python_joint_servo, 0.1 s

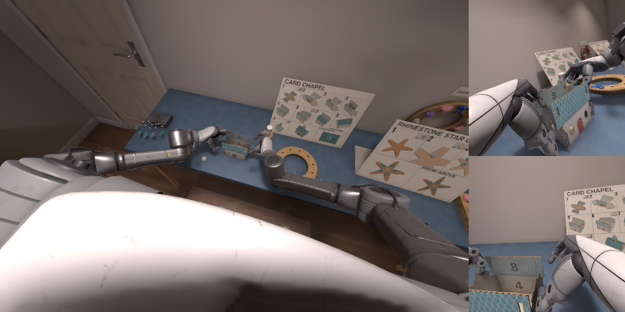R joints 39 26 -89 85 -34 -46 150, 580 77 75, 27 64 -72, 96 -17 20, 34, tips 14 16 125, 16 85 126, 7 47 80, -11 43 71. L joints 10 55 -54 100 9 2 58, 528 220 80, 16 -53 -84, -83 38 -40, 34, tips 14 -16 125, 16 -85 126, 6 -47 80, -11 -43 71. Torso joints 883. Base. Head 18 61. Camera 116 22 764, 46 15 -88, 32 -95 0
right.servo_j([0.687, 0.449, -1.551, 1.489, -0.592, -0.811, 2.619])
right.gripper.move(0.034)
right.move_thumb(0.014, 0.016, 0.125)
right.move_index(0.016, 0.085, 0.126)
right.move_middle(0.007, 0.047, 0.080)
right.move_ring(-0.011, 0.043, 0.071)
left.servo_j([0.166, 0.965, -0.934, 1.749, 0.159, 0.037, 1.013])
left.gripper.move(0.034)
left.move_thumb(0.014, -0.016, 0.125)
left.move_index(0.016, -0.085, 0.126)
left.move_middle(0.006, -0.047, 0.080)
left.move_ring(-0.011, -0.043, 0.071)
torso.move(0.883)
base.move(0.000, 0.000, 0.000)
head.move(0.321, 1.065)

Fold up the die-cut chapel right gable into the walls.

right.servo_j([0.687, 0.428, -1.546, 1.476, -0.589, -0.817, 2.612])
right.gripper.move(0.033)
right.move_thumb(0.014, 0.017, 0.124)
right.move_ring(-0.011, 0.044, 0.070)
left.servo_j([0.173, 0.966, -0.945, 1.744, 0.163, 0.032, 1.015])
left.gripper.move(0.032)
left.move_index(0.016, -0.083, 0.127)
left.move_ring(-0.011, -0.043, 0.072)
head.move(0.319, 1.064)
